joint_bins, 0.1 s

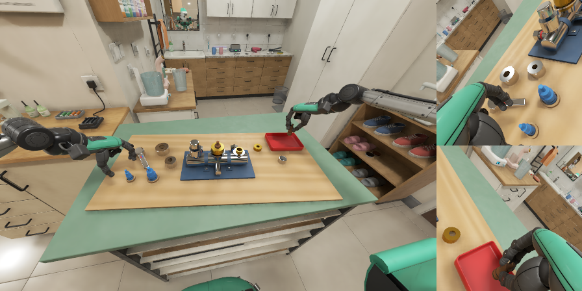R joints 117 77 -120 85 111 -41 -23, 564 -427 988, 9 4 -99, 92 37 10, 6, tips 15 35 124, 24 56 125, 6 56 125, -10 42 56, -22 41 51. L joints 69 70 -67 111 79 -55 4, 502 229 958, 0 0 -100, -81 58 0, 63, tips 15 -7 124, 23 -86 125, 7 -86 125, -10 -40 66, -22 -39 60. Torso joints 273. Base. Head -11 36. Camera 127 -17 1334, 73 -16 -67, -19 -98 2

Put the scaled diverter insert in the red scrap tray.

119 126 129 122 134 134 122 0 128 128 128 128 128 128 128 128 128 128 128 128 128 128 128 128 128 128 128 128 128 128 168 128 128 128 128 128 128 128 128 128 128 128 128 128 128 128 128 128 128 128 128 128
